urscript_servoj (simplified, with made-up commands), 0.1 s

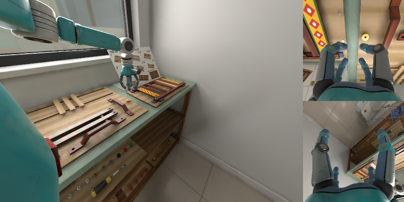R joints 92 30 -51 85 94 -113 -14, 443 -61 395, 0 0 -100, 0 100 0, 126, tips 0 -73 123, 72 0 123, 0 72 123, -72 0 123. L joints 43 69 -51 73 -99 77 -124, 468 524 87, -1 1 -100, -71 -71 0, 45, tips 0 29 123, 29 0 123, 0 -29 124, -29 0 124. Torso joints 535. Base. Head 42 32. Camera 141 60 331, 63 57 -53, 67 -74 0
right: servoj([1.6142, 0.5190, -0.8929, 1.4853, 1.6432, -1.9682, -0.2482])
right: rq_move(0)
right: set_thumb([0.000, -0.073, 0.123])
right: set_index([0.072, 0.000, 0.123])
right: set_middle([0.000, 0.072, 0.123])
right: set_ring([-0.072, 0.000, 0.123])
left: servoj([0.7423, 1.2069, -0.8937, 1.2776, -1.7239, 1.3496, -2.1728])
left: rq_move(165)
left: set_thumb([0.000, 0.029, 0.123])
left: set_index([0.029, 0.000, 0.123])
left: set_middle([0.000, -0.029, 0.124])
left: set_ring([-0.029, 0.000, 0.124])
set_torso([0.535])
set_base([0.000, 0.000, 0.0000])
set_head([0.7308, 0.5564])

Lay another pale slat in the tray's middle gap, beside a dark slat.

right: servoj([1.6141, 0.5176, -0.8942, 1.4787, 1.6413, -1.9676, -0.2539])
left: servoj([0.7456, 1.2019, -0.8950, 1.2696, -1.7247, 1.3513, -2.1759])
left: set_middle([0.000, -0.030, 0.123])
set_base([-0.042, 0.000, -0.0002])
set_head([0.7298, 0.5561])
